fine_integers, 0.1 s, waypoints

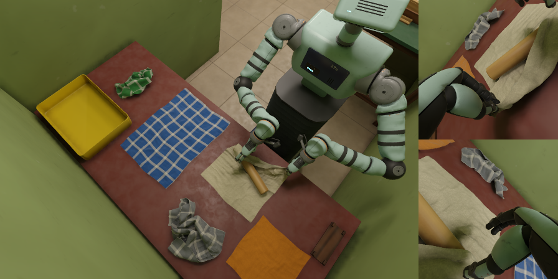R 516 -22 101, -1 0 -100, 98 -17 -1, 66, tips 13 0 105, 18 79 105, 4 78 105. L 432 165 90, 0 -1 -100, -100 7 0, 0, tips 12 -37 104, 18 -40 105, 3 -36 105. Base. Camera 927 111 1178, -30 -27 -91, -68 73 1
51569,-2191,10135,-24024,-20148,108,6577,1289,7,10475,1772,7859,10546,358,7831,10519,43160,16510,9021,21416,-22973,111,0,1157,-3734,10376,1793,-3994,10476,324,-3644,10454,0,0,0

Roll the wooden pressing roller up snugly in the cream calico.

51569,-2168,10157,-24026,-20151,109,6568,1297,18,10478,1767,7880,10543,363,7837,10514,40213,16598,6844,21431,-22947,86,0,1798,-7089,8250,1438,-1659,9039,539,-2554,9727,-34,20,2
